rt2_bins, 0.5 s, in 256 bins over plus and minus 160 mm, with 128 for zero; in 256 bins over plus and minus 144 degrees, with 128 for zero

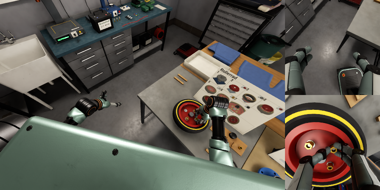R 435 -299 86, -1 0 -100, -94 -35 1, 6, tips 0 -12 145, 12 11 146, -12 11 147. L 402 300 151, 60 -11 -79, -18 -98 0, 107, tips 0 63 145, 12 -61 147, -12 -62 147. Base. Camera 118 16 797, 50 12 -86, 23 -97 0

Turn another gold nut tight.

0 128 128 128 128 128 129 236 128 119 131 128 135 130 128 135 130 128 128 128 128 128 128 39 128 128 128 128 128 128 128 128 128 128 128 128
